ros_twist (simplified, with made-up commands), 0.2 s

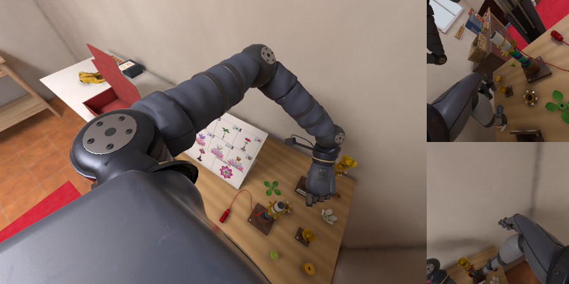R 510 -233 482, 37 64 -67, 90 -42 9, 96, tips 15 -12 123, 21 106 124, 4 106 125, -13 107 122, -28 104 102. L 457 -18 161, 7 -24 -97, 87 50 -6, 22, tips 16 -21 107, 16 -73 108, 6 -44 74, -10 -40 66, -21 -39 59. Base. Head 52 55. Camera 94 56 724, 35 45 -82, 79 -61 0

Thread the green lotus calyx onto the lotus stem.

right_twist: {linear: {x: -0.001, y: -0.002, z: 0.000}, angular: {x: 0.00, y: 0.00, z: 0.00}}
right_gripper: {position: 0.096}
right_thumb: {thumb_x: 0.000, thumb_y: 0.000, thumb_z: 0.000}
right_index: {index_x: 0.000, index_y: 0.000, index_z: 0.000}
right_middle: {middle_x: 0.000, middle_y: 0.000, middle_z: 0.000}
right_ring: {ring_x: 0.000, ring_y: 0.000, ring_z: 0.000}
right_little: {little_x: 0.000, little_y: 0.000, little_z: 0.000}
left_twist: {linear: {x: 0.000, y: 0.000, z: 0.000}, angular: {x: 0.00, y: 0.00, z: 0.00}}
left_gripper: {position: 0.022}
left_thumb: {thumb_x: 0.000, thumb_y: 0.000, thumb_z: 0.000}
left_index: {index_x: 0.000, index_y: 0.000, index_z: 0.000}
left_middle: {middle_x: 0.000, middle_y: 0.000, middle_z: 0.000}
left_ring: {ring_x: 0.000, ring_y: 0.000, ring_z: 0.000}
left_little: {little_x: 0.000, little_y: 0.000, little_z: 0.000}
cmd_vel: {linear: {x: 0.000, y: 0.000}, angular: {z: 0.00}}
head: {pan: 0.00, tilt: 0.00}
